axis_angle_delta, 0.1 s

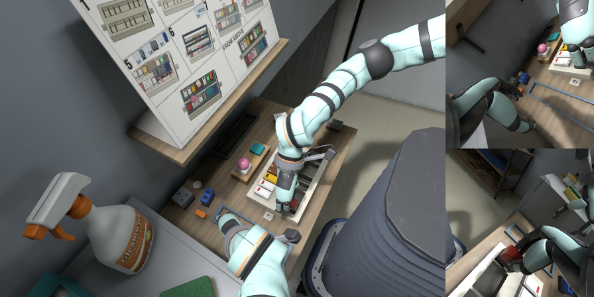R 343 140 84, -9 -16 -98, -5 99 -15, 17, tips 13 23 104, 17 53 105, 4 53 105. L 404 294 121, 0 0 -100, -94 34 0, 50, tips 13 -8 104, 17 -71 106, 4 -71 105. Base. Camera 269 408 671, 43 -44 -79, -82 -56 -14

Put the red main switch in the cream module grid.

right position: 0.0 0.0 -0.4; rotation: 0.51 -0.52 -0.68 0.2; gripper: 0.2; thumb: 0.1 2.0 -0.6; index: 0.0 -1.2 -0.4; middle: 0.0 -0.8 -0.3
left position: 0.0 0.0 0.0; gripper: 5.0; thumb: 0.0 0.0 0.0; index: 0.0 0.0 0.0; middle: 0.0 0.0 0.0
